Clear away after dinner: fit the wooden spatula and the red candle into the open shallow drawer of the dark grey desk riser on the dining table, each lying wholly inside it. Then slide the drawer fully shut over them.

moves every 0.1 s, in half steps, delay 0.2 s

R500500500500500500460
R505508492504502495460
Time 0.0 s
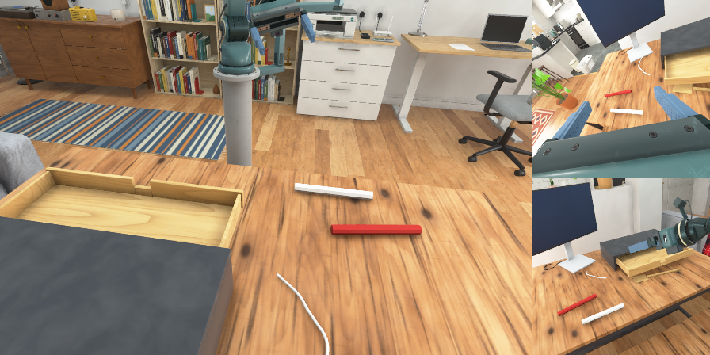C536 R514538424528544415405521479110

R513520483508506490460
R526538466517512482500
R540556450526520473500
R548568441532524467460
R552574436533528466460
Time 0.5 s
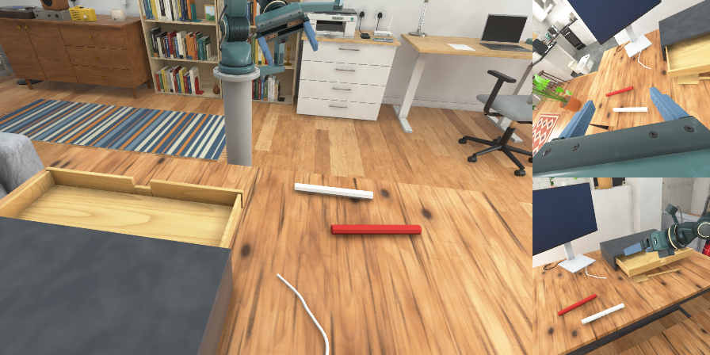C536 R518544419528549417406532488086

R552574436533530466500
R551576434533532466500
R553576433533534466500
R552574436533534469500
R552574436532536472500
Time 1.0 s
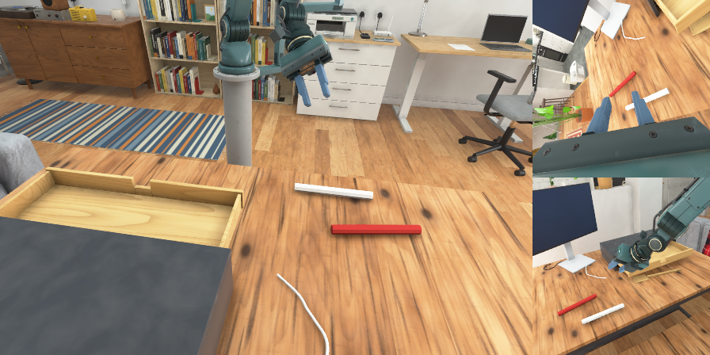C536 R532564401524565428423558527035

R551576434530538473500
R551576437530538473500
R551574437529540475500
R549570438529540478500
R547566442525538480500
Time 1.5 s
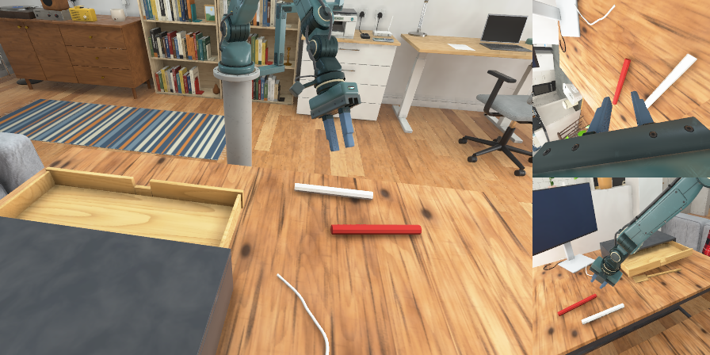C536 R546584384520579442456560566035

R541562445522534482500
R539556449520532486500
R532548455516528488500
R524536469509520492500
R512522481505510497500
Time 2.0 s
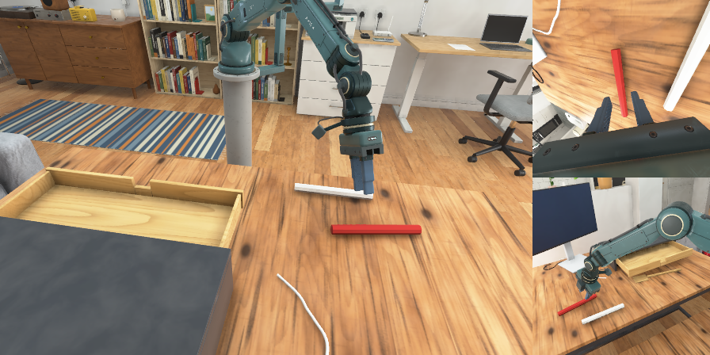C536 R558602369515588455491547588035

R507508491502504499500
hold
hold
hold
hold
R501510495
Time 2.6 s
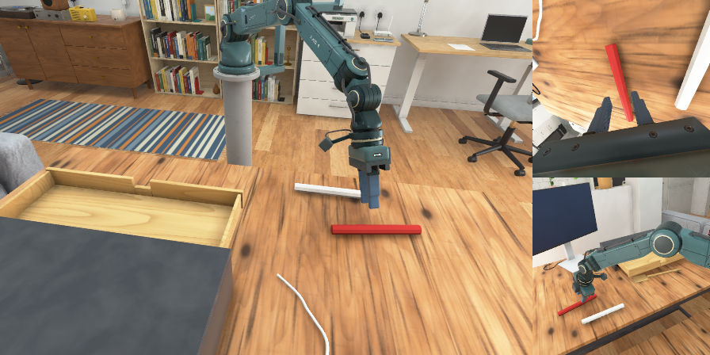C536 R560606366514589457499544590035

R504524491
R505536485
R508544481
R508540481
R507532484
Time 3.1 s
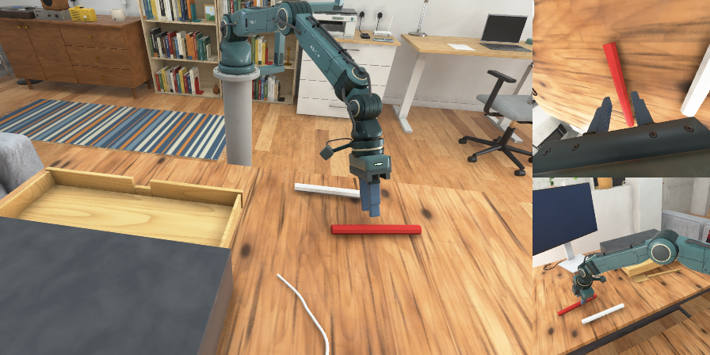C536 R561611363514589457498544590035

R504522488
R502514492
R501506497
hold
hold
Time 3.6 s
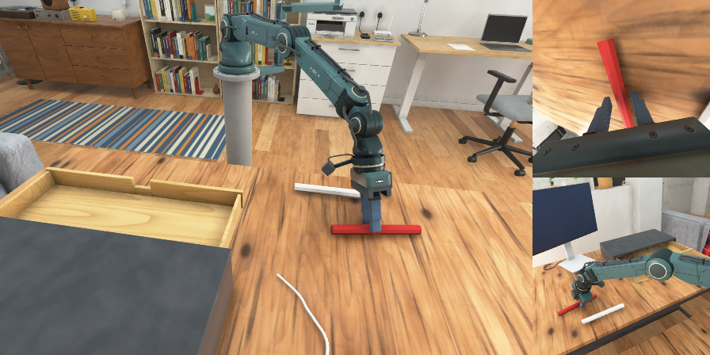C536 R563618360514589457498544590035

hold
R502502499500498500465
R502504499
hold
hold
hold
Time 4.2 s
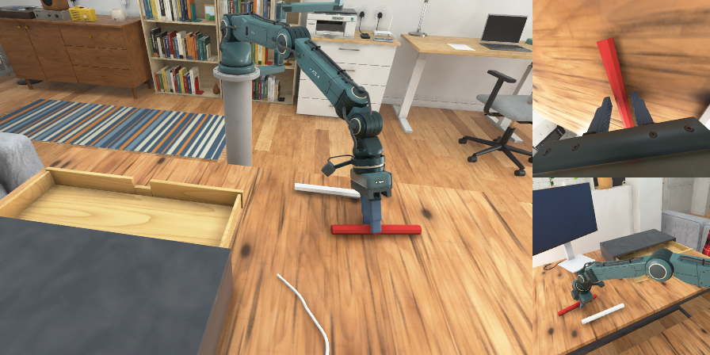C536 R563618360515589457498544590025

hold
hold
hold
hold
R497484499
R495464499500502500500
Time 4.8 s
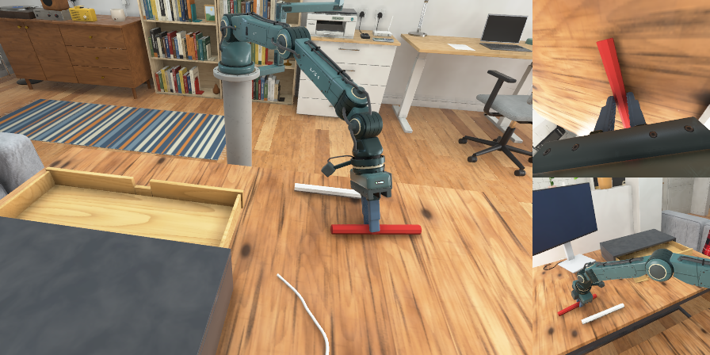C536 R563619360515589457498544590021

R482440497
R465424496502502499500
R443422495502504499500
R423432492
R410446491500504500500
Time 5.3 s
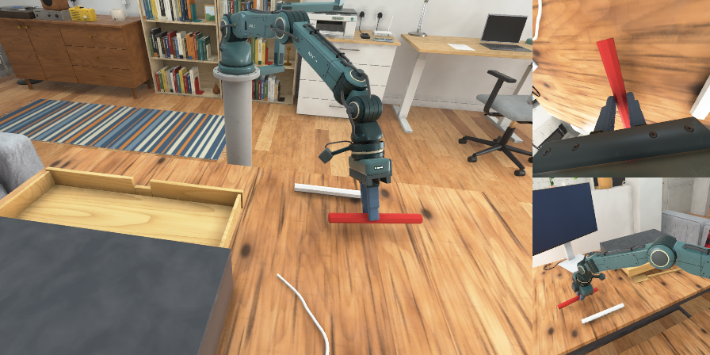C536 R559607360514589457499544590021

R402458489502506499500
R397468487
R398478489503504501500
R395482488501504502500
R393486489501506502500
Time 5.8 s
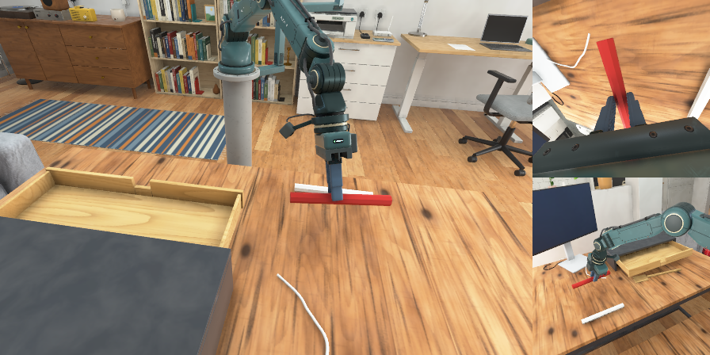C536 R535593357513589457503543590021

R393492489
R395496488500504500500
R391498486500506500500
R395498488
R392498488502504499500
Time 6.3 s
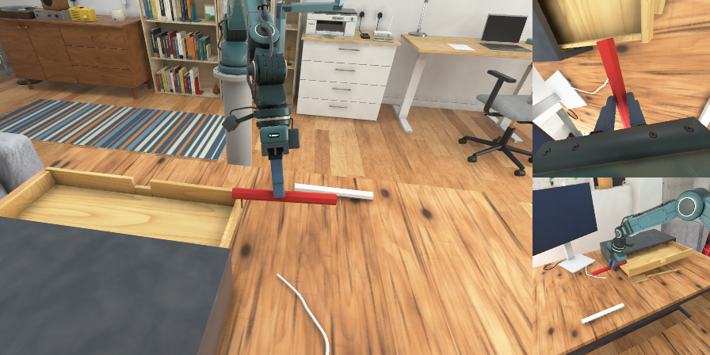C536 R506590354511590457506542590021

R394498487502506499500
R395500488
R392500488501504502500
R392500488500504500500
R401500487500506500500
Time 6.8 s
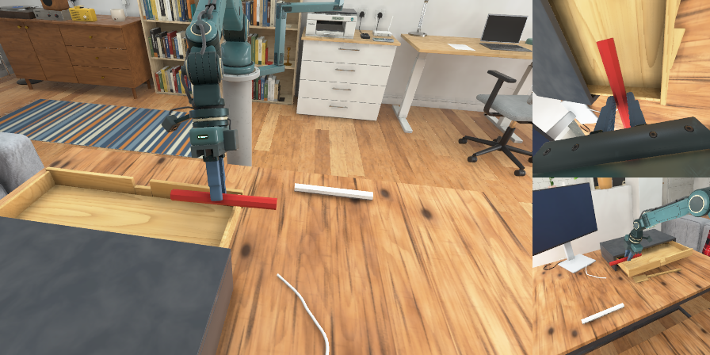C536 R477590351510590458510541591021

R409502489
R428502489500502500500
R446506492500502500500
R468506493
R484504496
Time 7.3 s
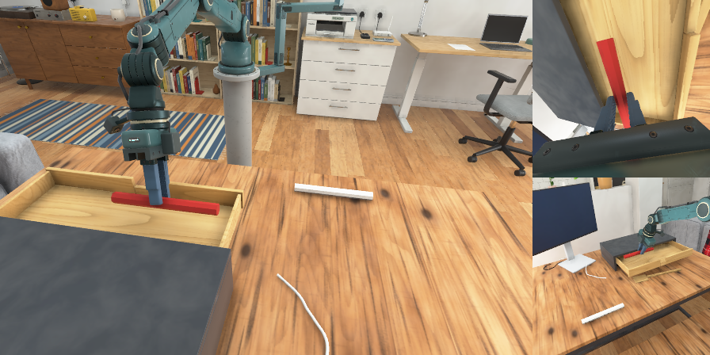C536 R452590347508590458513541590021

hold
hold
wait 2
R502498499
hold
R502500499
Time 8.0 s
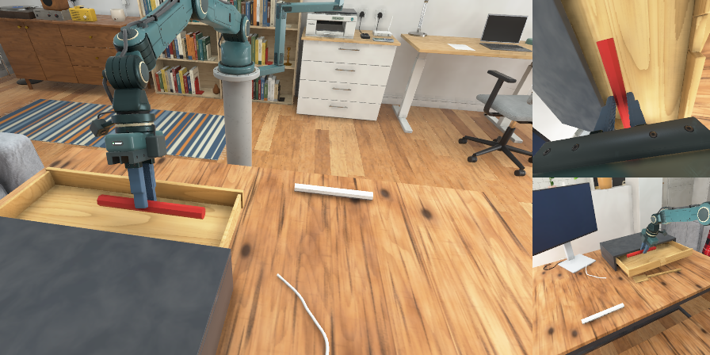C536 R448591347508591458514541590021

R502500499
hold
hold
R501510497
R501524495
R501540490
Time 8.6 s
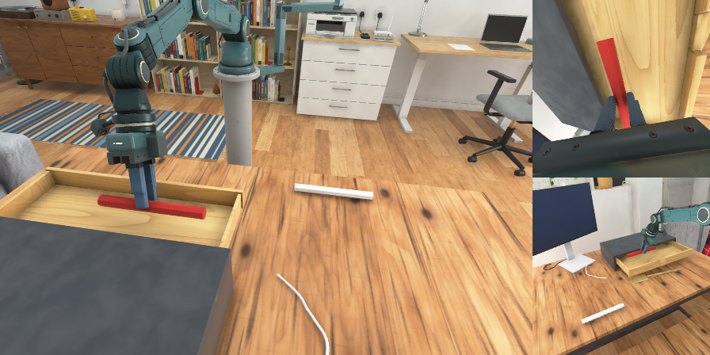C536 R448591346508591458514541590021

R500546488
R499544491
R500536493
R500526496
R501518497
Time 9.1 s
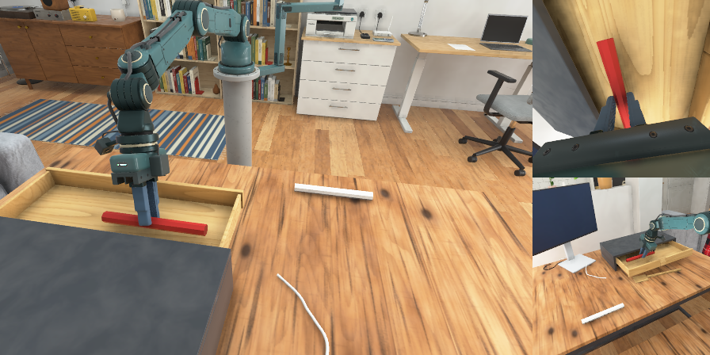C536 R448601344508591458514540590021

R500508500
hold
hold
hold
hold
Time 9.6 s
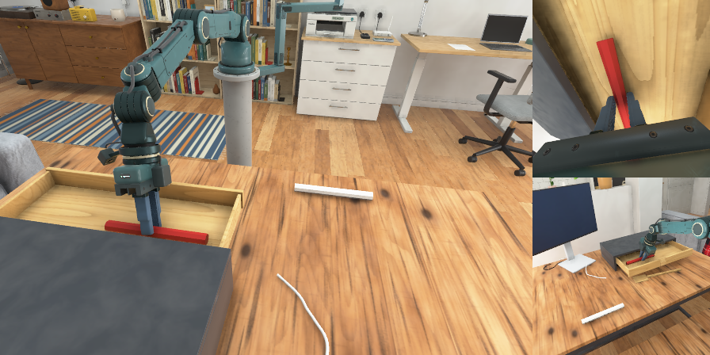C536 R448605344508590458514541590021

hold
R498500501
hold
hold
hold
R500500500500500500510
R500500500500500500509
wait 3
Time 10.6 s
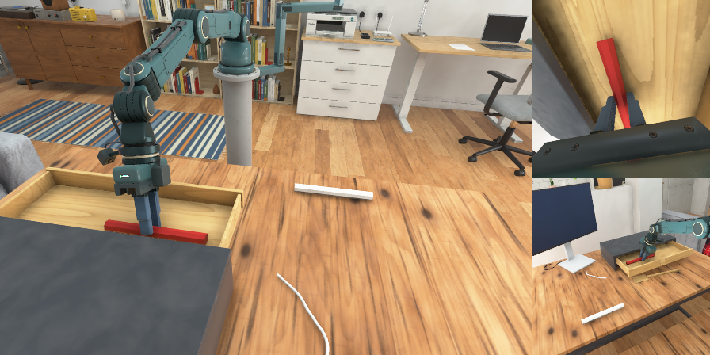C536 R448605344508590458514541590021

hold
R499492503
R499478510
R495458522
R492440537500502500500
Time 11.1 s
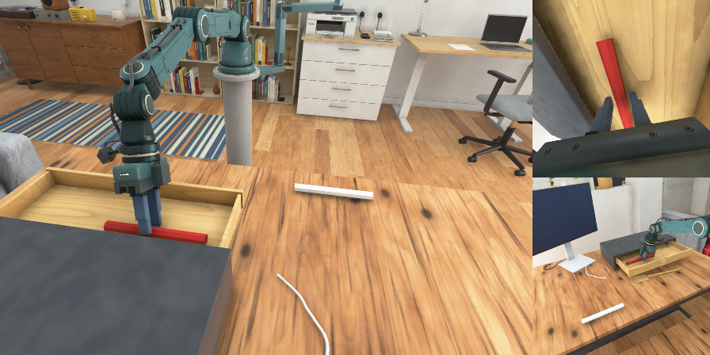C536 R448604344508590458514541590030

R488436554503504501500
R482446571505506501500
R475470583507508500500
R470494593507510500500
R463516597510512501500
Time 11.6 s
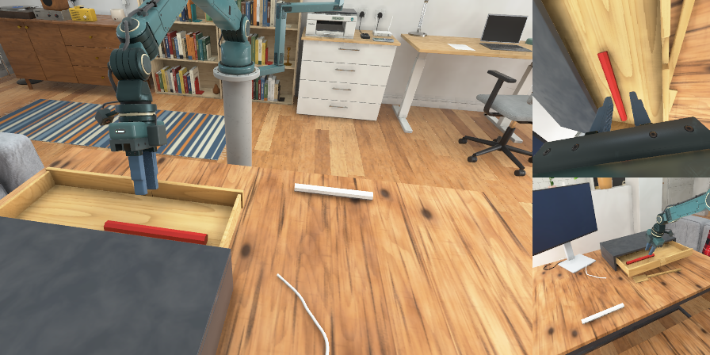C536 R445590358506591460517539591030

R457526596510514501500
R449534589510514501500
R440540575511514503500
R439546558511512503500
R451552534508510502500
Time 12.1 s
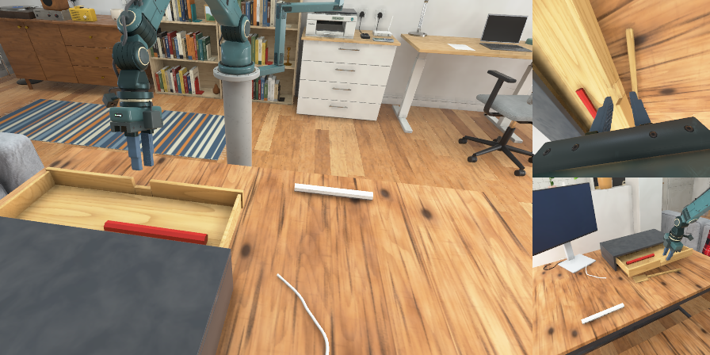C536 R433595383500594467527532591030

R469552514505508501500
R487542501
R495528496
hold
R499502498
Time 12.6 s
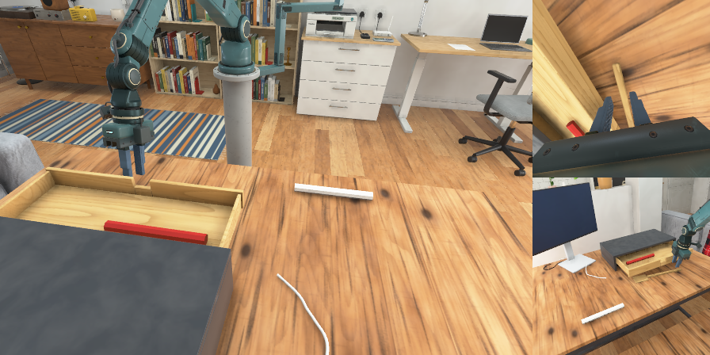C536 R423607389497596472534528590030

hold
hold
R501516495500502500497
R500534488
R501544486
R499544487
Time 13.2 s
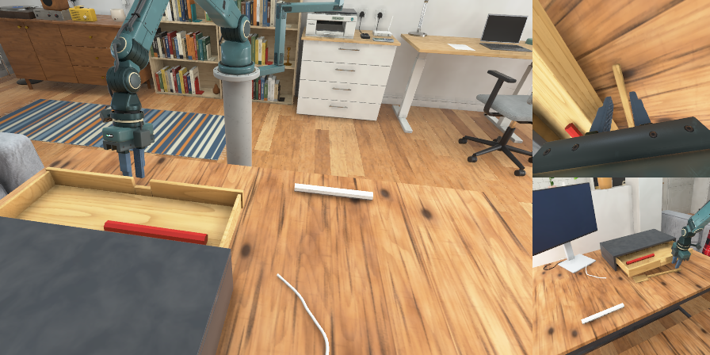C536 R423610388497596472534528590030

R500534488
R500522493
R500512496
hold
R500500500
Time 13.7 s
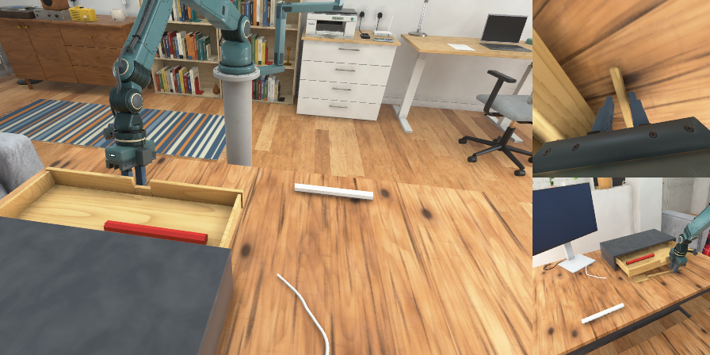C536 R423619385497596472534528590027

hold
R500500500500500500473
R500502500
hold
hold
R500502500
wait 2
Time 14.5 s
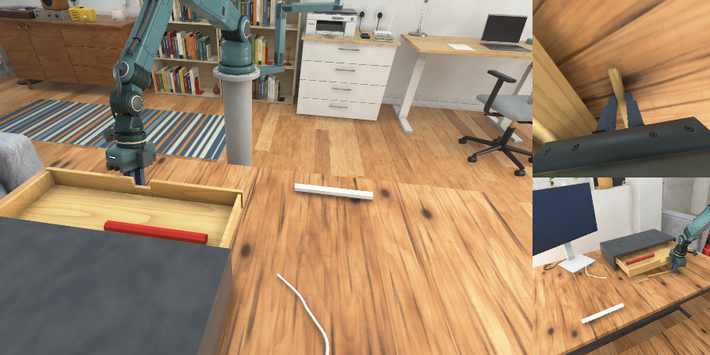C536 R423620385497596472534528590017

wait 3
R495494510500492500500
R488486519500482500500
R483482526500476500500
R481474530500474500500
R486450523500480500500
R491422512500488500500
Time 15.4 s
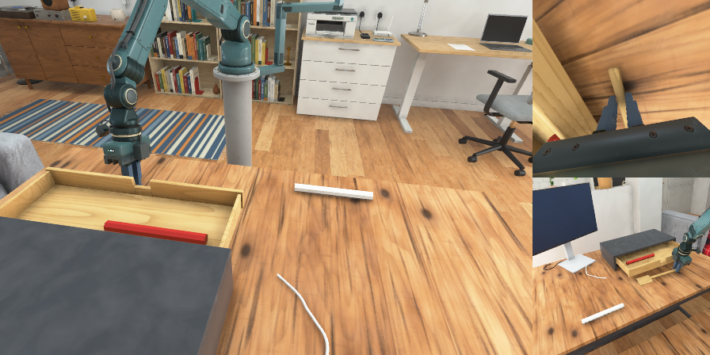C536 R421617389500596472522527594016

R499408503
R500406496
R503424489
R505444485502500499500
R505472474
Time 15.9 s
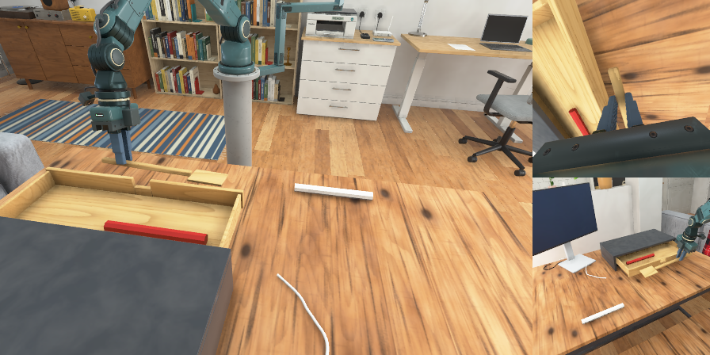C536 R419596391502596472514528595015

R503490458503500498500
R497500444
R489502432503500498500
R488502430504502500500
R489504439504502500500
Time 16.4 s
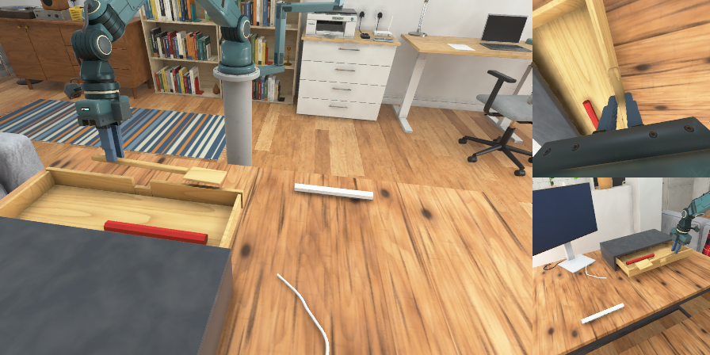C536 R419590380503597475515525596015

R490502445502500499500
R490506457502500499500
R493510465
R496510477500500500500
R498504489
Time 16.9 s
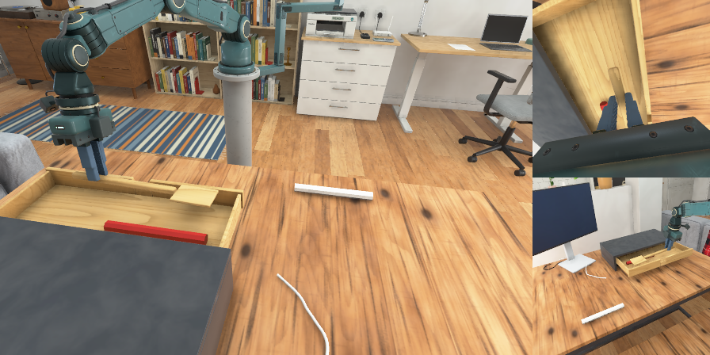C536 R417592366504598478516521597015

hold
hold
R500510500
R500524500
R502540499
R502546499
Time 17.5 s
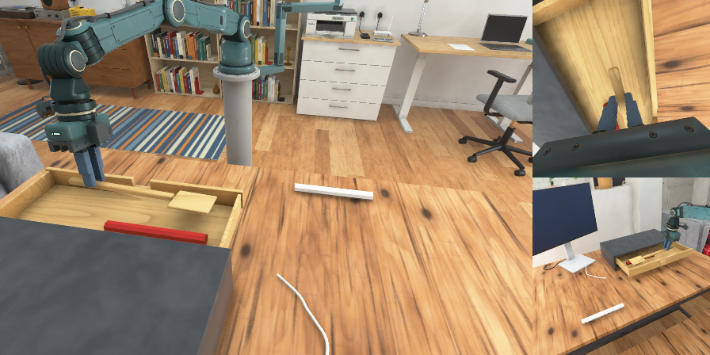C536 R416593364504598478515521597015

R502544499
R501536497
R502526499
R500518500
R500508500
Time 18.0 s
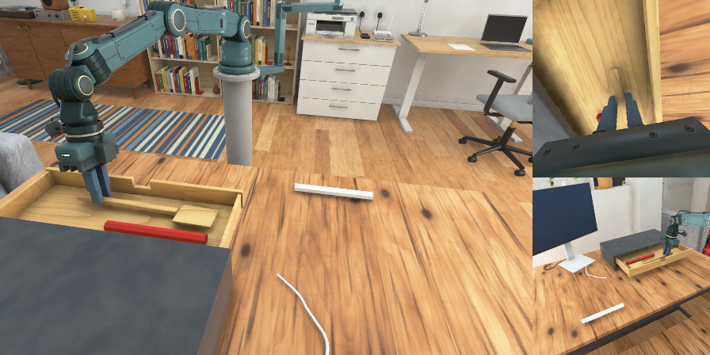C536 R417604363504598478516521597016

hold
hold
R500500500
hold
hold
hold
R500500500500500500511
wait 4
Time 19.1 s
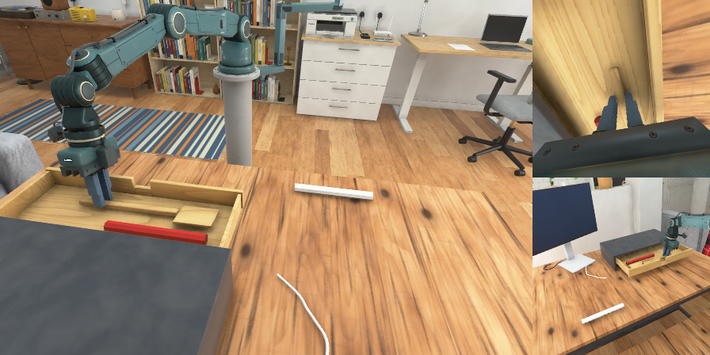C536 R417606363504597478516521596015

hold
R498494501
R499482505
R498464513
R503448524499500503500
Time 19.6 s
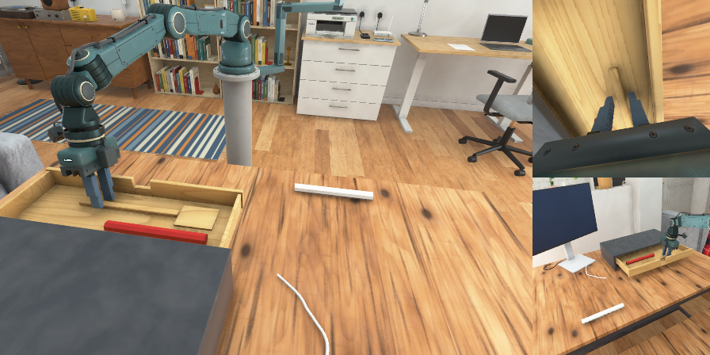C536 R417605364504597478516521597026

R507442535498500504500
R512460544495500503500
R514480547493502504500
R515490549492502507500
R519496551492500507500
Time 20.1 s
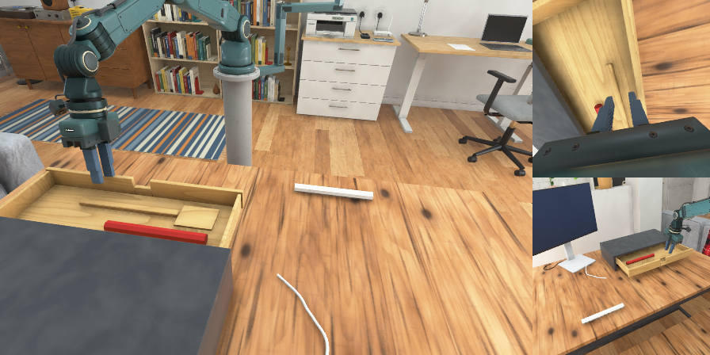C536 R418594371502597476515524596026

R523510561490502506500
R524526560490502506500
R518546541
R508560516499500503500
R500554493
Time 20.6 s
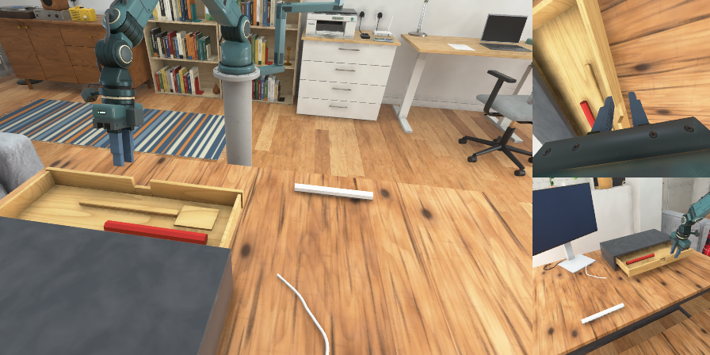C536 R423595385496594467515533593026

R498536478500500500500
R496516474
R496504470497500499500
R494500455494500501500
R489504434488500503500
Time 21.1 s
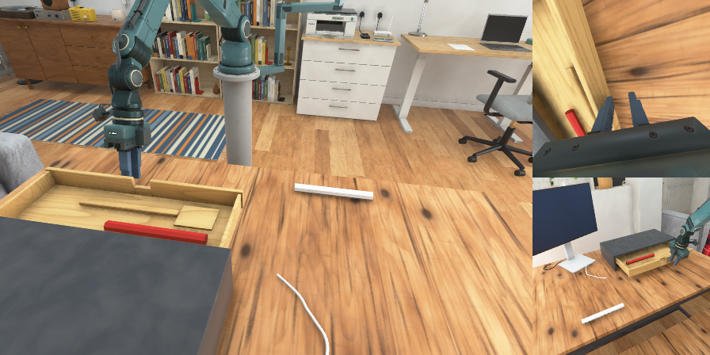C536 R423606384495594466515534593026

R487504417483500503500
R485504409479500503500
R485504404479500503500
R485504404479500503500
R486504406479500503500
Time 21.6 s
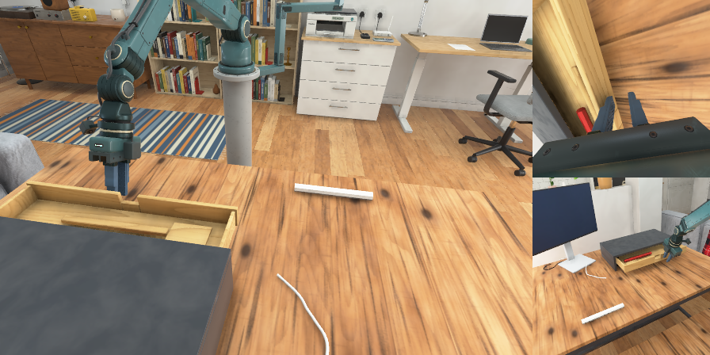C536 R421607367493590456514544589025

R486504410479500503500
R489504427483500503500
R491504447488500503500
R494502466
R496502481
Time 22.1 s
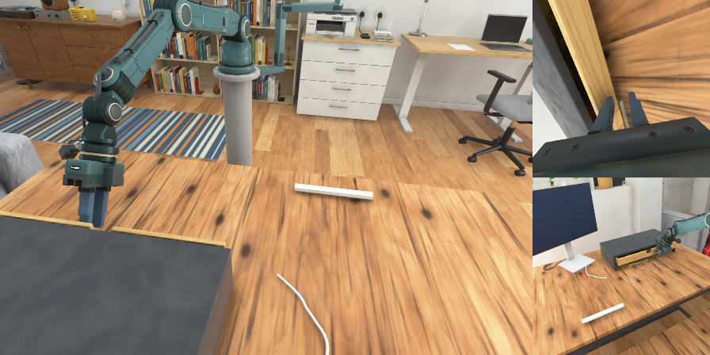C536 R417607345491581442513559580025

R497502488
R498502489
R498502489
R498502489
hold
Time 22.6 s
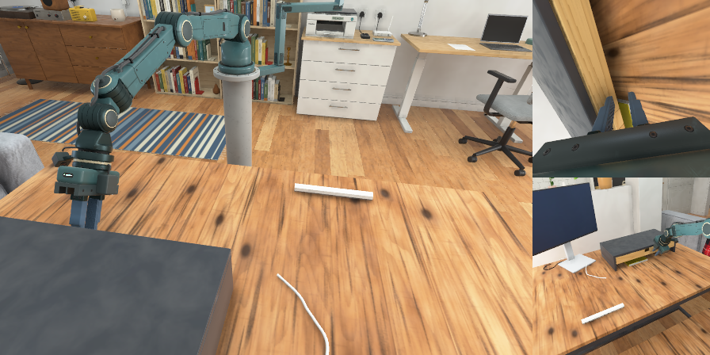C536 R417607340490579440512561578025

R501502497
R503500512
R506498525
R504496530
R504496526
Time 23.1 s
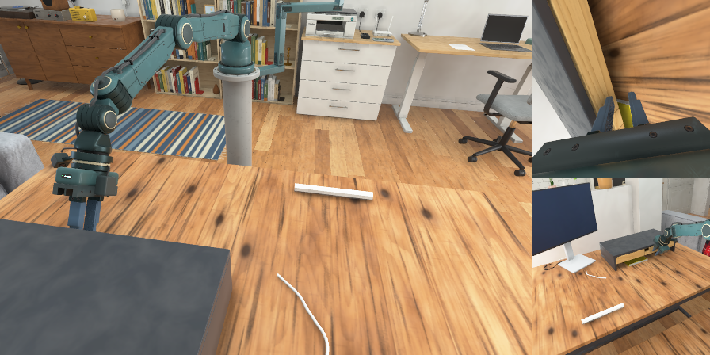C536 R417608340490579440512561578026

R502498515
hold
hold
R501498502500500500540
R502490511502500499540
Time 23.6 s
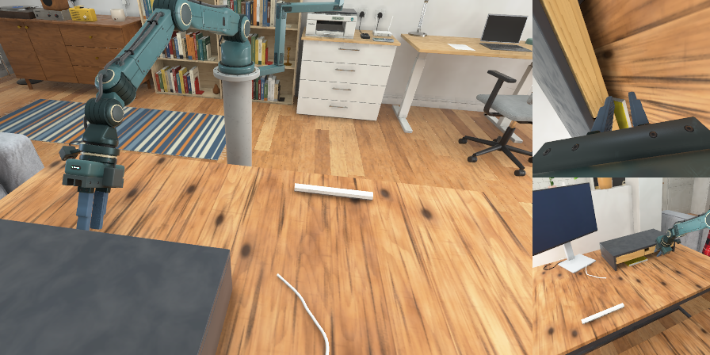C536 R417607345490579439512561578026

R503480521503500498540
R506466536508500498540
R508456551512500497540
R508448560513500499529
R510446564515498498500
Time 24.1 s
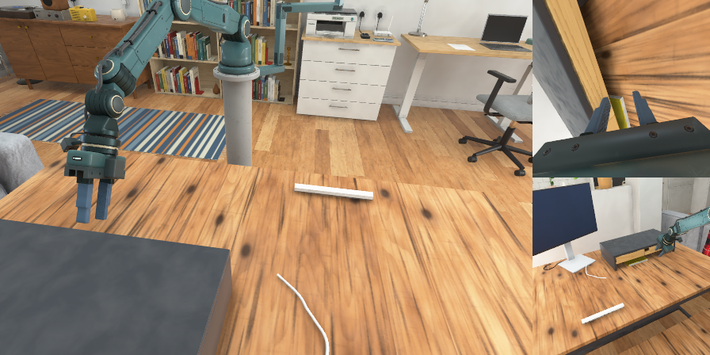C536 R418603350491581442513559580051

R511450557513498499500
R507460547511500498500
R505474532508500498500
R503480521506500499500
R502490511
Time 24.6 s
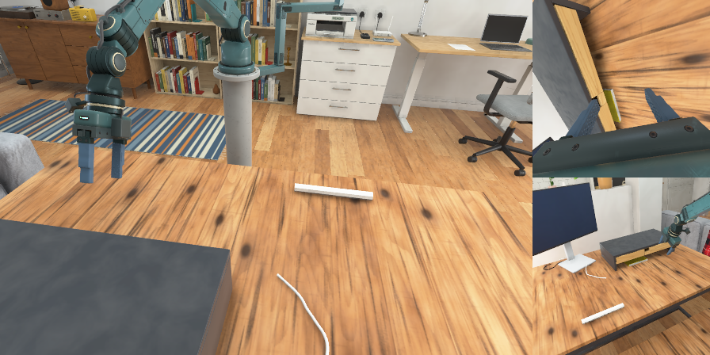C536 R421590365492587451513549586080

hold
R500502500
hold
hold
hold
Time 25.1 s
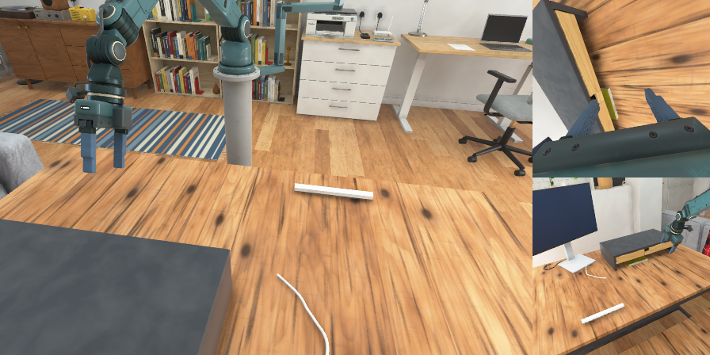C536 R421587368493588454513547587080

hold
hold
hold
hold
hold
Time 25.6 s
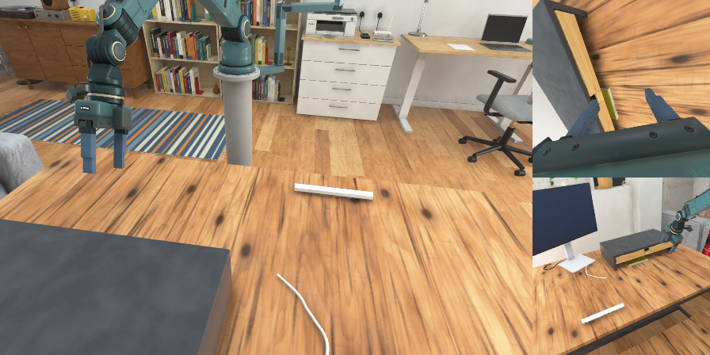C536 R421587368493588454513547587080

done
